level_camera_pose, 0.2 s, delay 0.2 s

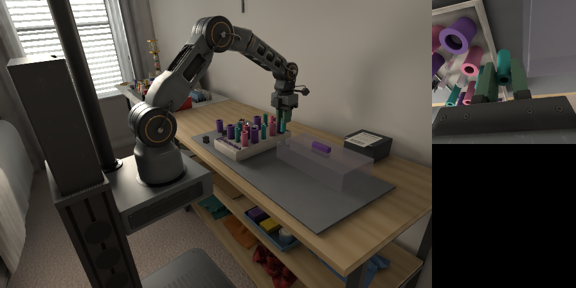R 244 371 968, 0 100 -1, 54 -1 -84, 22. Base. Camera 510, -4 43 90, 100 8 0
R561593492500600499554499416022 B500500500

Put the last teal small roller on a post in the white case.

R551583506501600499559499419016
